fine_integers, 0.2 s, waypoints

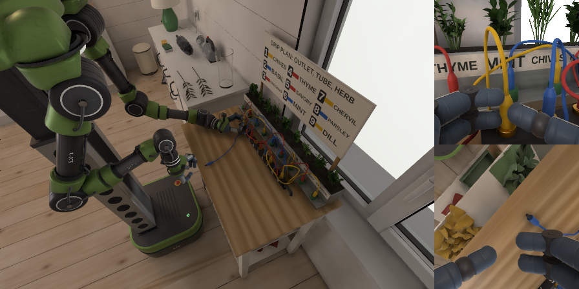R 270 -210 841, 44 22 -87, 52 72 45, 18, tips 0 -18 129, 12 17 130, -12 17 130. L 624 -21 813, 97 -26 -3, -26 -96 -11, 3, tips 0 9 125, 12 -11 130, -12 -10 131. Base. Camera 244 -739 1608, 18 62 -77, 92 -38 -9
26954,-20971,84111,9126,25758,5175,1754,0,-1772,12916,1152,1670,13042,-1151,1713,13038,62373,-2119,81261,21441,-4050,21172,261,0,931,12545,1152,-1050,13037,-1152,-1029,13058,0,0,0

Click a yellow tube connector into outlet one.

27072,-21034,84130,9134,25770,5181,1719,0,-1732,12913,1151,1642,13040,-1151,1726,13030,62191,-2063,80300,21726,-4065,20938,20,0,82,12149,1152,-50,12488,-1151,72,12508,1,63,-2
